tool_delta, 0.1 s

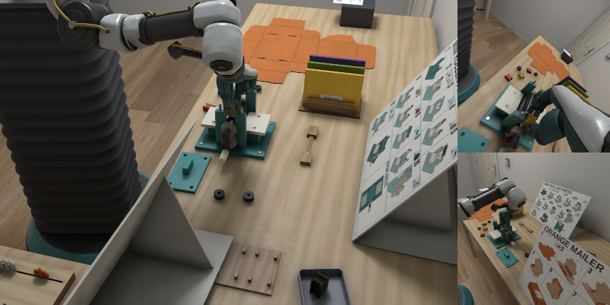R -4 596 945, -1 100 2, 27 -2 96, 14, tips 14 31 124, 23 60 126, 6 61 125, -10 43 56, -22 42 51. Base. Camera 720, -1 61 79, 100 1 0

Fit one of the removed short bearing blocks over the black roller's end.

R500500513500500500486t502515495i499491497m500494497r500500500l501499500 B500500500
